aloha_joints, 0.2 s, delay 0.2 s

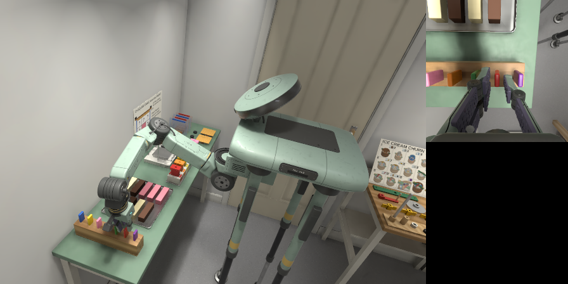R joints 1 114 -90 102 -64 97 9, 525 335 129, 0 -21 -98, -100 -2 0, 22. Torso joints 618. Base. Camera 139 878 947, 16 -83 -53, -95 -27 14
[0.025, 1.993, -1.566, 1.786, -1.121, 1.700, 0.158, 0.18, 0.618, 0.000, 0.000, 0.000]

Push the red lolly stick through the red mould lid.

[0.022, 1.962, -1.602, 1.812, -1.159, 1.661, 0.173, 0.18, 0.618, 0.000, 0.000, 0.000]
